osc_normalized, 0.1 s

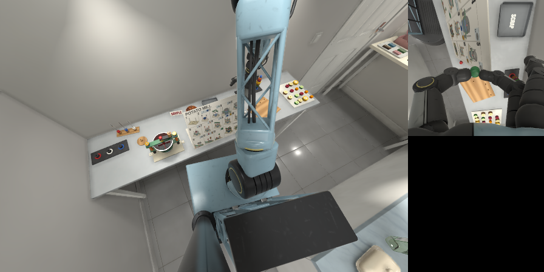R 583 -193 301, 2 6 -100, 100 1 2, 14, tips 0 -21 158, 30 104 171, 0 16 160, -30 104 171. Base. Camera 1 190 982, 44 -10 -89, -22 -97 0

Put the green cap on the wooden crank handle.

[-0.033, 0.145, -0.001, 0.004, 0.001, 0.012, 0.99, 0.000, 0.000, 0.000, 0.000, 0.000, 0.000, 0.000, 0.000, 0.000, 0.000, 0.000, 0.000, 0.000, 0.000, 0.000]
